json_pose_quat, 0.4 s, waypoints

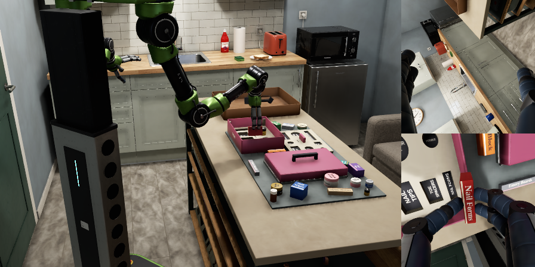R 531 -390 137, -22 -18 -96, -74 -61 28, 11, tips 0 -14 145, 12 15 147, -12 14 147. L 499 350 314, 89 -10 -45, -37 45 -82, 126, tips 0 75 145, 12 -74 147, -12 -74 147. Base. Camera -1055 -1222 827, 75 54 -38, 58 -82 -2
{"right": {"position": [0.531, -0.390, 0.137], "rotation": [0.131, 0.894, -0.424, -0.059], "gripper": 0.011, "thumb": [0.000, -0.014, 0.145], "index": [0.012, 0.015, 0.147], "middle": [-0.012, 0.014, 0.147]}, "left": {"position": [0.499, 0.350, 0.314], "rotation": [0.423, -0.424, 0.739, -0.309], "gripper": 0.126, "thumb": [0.000, 0.075, 0.145], "index": [0.012, -0.074, 0.147], "middle": [-0.012, -0.074, 0.147]}, "base": [0.000, 0.000, 0.000]}

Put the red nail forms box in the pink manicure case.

{"right": {"position": [0.542, -0.367, 0.086], "rotation": [0.138, 0.914, -0.377, -0.056], "gripper": 0.000, "thumb": [0.000, -0.005, 0.142], "index": [0.012, 0.007, 0.145], "middle": [-0.012, 0.007, 0.144]}, "left": {"position": [0.499, 0.350, 0.315], "rotation": [0.421, -0.428, 0.738, -0.308]}, "base": [0.000, 0.000, -0.001]}
